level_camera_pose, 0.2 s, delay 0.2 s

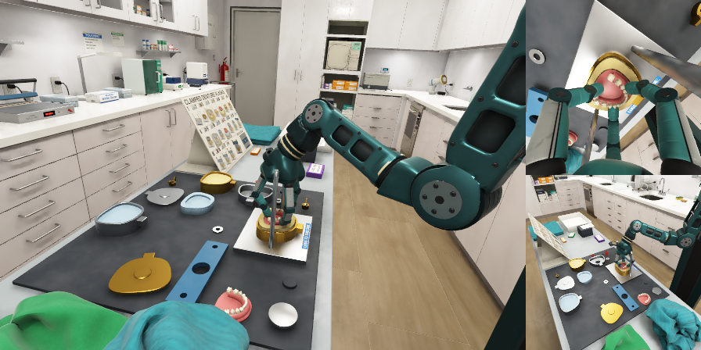R 55 338 592, 0 100 1, 97 0 -24, 37, tips 0 -26 151, 25 14 151, -23 13 151. Base. Camera 1287, 2 38 93, 100 -5 0
R514585398500600501597500476037t500500500i500500500m500500500 B500500500

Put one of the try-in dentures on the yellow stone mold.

R514585398500600501597500476043t500497500i503502500m496502500
